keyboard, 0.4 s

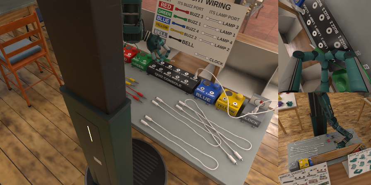R 144 696 972, 50 86 -13, -83 51 20, 1, tips 0 -7 133, 8 4 138, -9 5 138. Base. Camera 781, 0 70 71, 100 -1 0

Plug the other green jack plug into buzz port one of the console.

> a4 s6 thumb 0 1 -1 index -2 -1 -2 middle 2 -1 -2
